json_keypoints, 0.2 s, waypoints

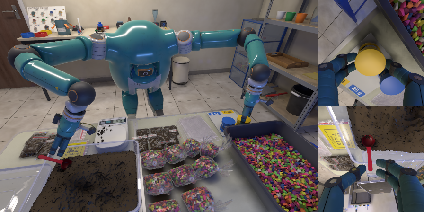R 551 -374 136, -3 -54 -84, 100 -9 2, 19, tips 0 -18 145, 12 18 147, -12 17 146. L 503 418 68, 2 0 -100, 66 -75 1, 54, tips 0 35 145, 12 -35 146, -12 -35 146. Base. Camera 1019 -131 576, -80 19 -56, 24 97 -1
{"right": {"points": [555.0, -310.0, 237.6, 531.7, -372.7, 136.1, 570.3, -376.1, 136.8], "thumb": [0.0, -18.3, 145.4], "index": [11.5, 17.8, 146.7], "middle": [-11.5, 17.4, 146.4]}, "left": {"points": [501.2, 418.6, 188.4, 527.5, 390.6, 68.9, 478.9, 445.7, 67.9], "thumb": [0.0, 35.3, 145.3], "index": [11.5, -35.2, 146.4], "middle": [-11.5, -35.4, 146.5]}, "base": [0.0, 0.0, 0.000]}

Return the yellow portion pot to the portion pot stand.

{"right": {"points": [559.9, -324.1, 279.3, 535.6, -370.6, 169.6, 574.8, -374.8, 169.8], "thumb": [0.0, -18.7, 145.5], "index": [11.5, 18.0, 146.6], "middle": [-11.5, 17.6, 146.3]}, "left": {"points": [500.8, 418.8, 186.6, 521.6, 396.6, 66.9, 483.1, 440.2, 66.3], "thumb": [0.0, 21.1, 142.3], "index": [11.5, -24.2, 144.5], "middle": [-11.5, -24.5, 144.6]}, "base": [-0.1, 0.0, 0.000]}
